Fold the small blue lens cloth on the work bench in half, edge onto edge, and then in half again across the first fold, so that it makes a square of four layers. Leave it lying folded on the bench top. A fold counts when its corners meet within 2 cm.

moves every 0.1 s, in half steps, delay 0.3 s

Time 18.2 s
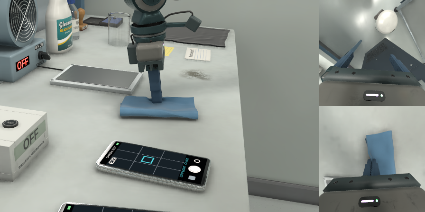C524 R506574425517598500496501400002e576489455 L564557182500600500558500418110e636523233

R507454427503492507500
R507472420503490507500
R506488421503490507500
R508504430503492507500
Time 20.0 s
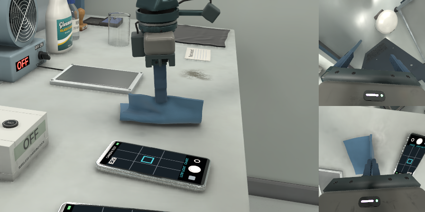C524 R507564404511599506504505400002e575492453 L564557182500600500558500418110e636523233

R501514547
R503512531
hold
R504498505502500501500
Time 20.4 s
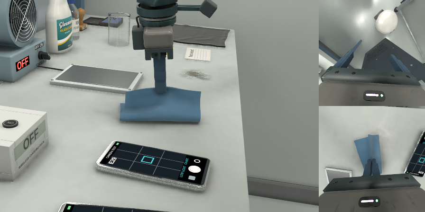C524 R507565414511599509501509400002e575485456 L564557182500600500558500418110e636523233

hold
hold
R504496501
hold
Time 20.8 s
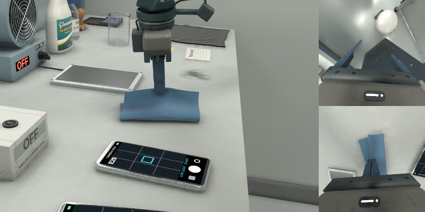C524 R507566417511599510501510401002e575484456 L564557182500600500558500418110e636523233

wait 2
R504498512502500501500
R503502524503500502500
R503512531504500505500
R501520530504500505500
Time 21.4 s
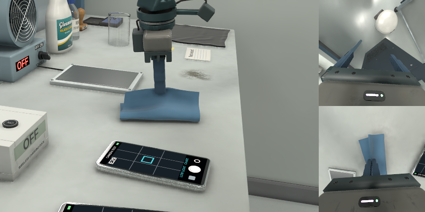C524 R507566417511599510501510401002e575484456 L564557182500600500558500418110e636523233

R501526523504500505500
R502528514505500503500
R503518507
hold
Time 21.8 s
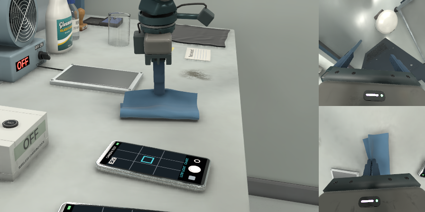C524 R506569422508599512500512401002e575482457 L564557182500600500558500418110e636523233

hold
hold
hold
hold
